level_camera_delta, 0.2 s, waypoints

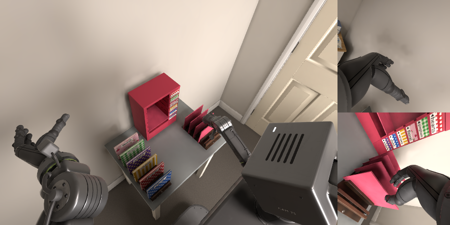R 274 912 611, 31 91 28, -66 0 75, 31, tips 12 18 104, 20 61 105, 5 61 105, -8 34 56, -18 33 50. L -260 345 221, -19 12 97, 95 -21 22, 81, tips 13 10 103, 18 -89 104, 3 -89 105, -11 -90 102, -24 -88 86. Base. Camera 1076, 3 80 60, 100 -4 0

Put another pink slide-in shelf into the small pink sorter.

R500510501500500499492t500504500i500495500m500495500r500500500l500500500 L500500500 B500500500
